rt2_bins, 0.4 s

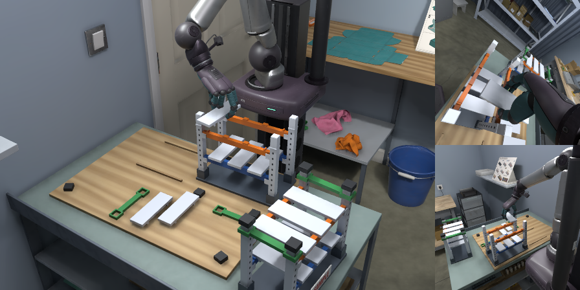R 440 75 269, 2 -1 -100, 10 99 -1, 43, tips 15 17 124, 24 75 125, 7 76 125, -10 43 56, -22 42 51. Base. Camera 1461 785 969, -68 -49 -55, -57 82 -2

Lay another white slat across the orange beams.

0 110 126 114 130 131 143 179 128 128 128 128 128 128 128 128 128 128 128 128 128 128 128 128 128 128
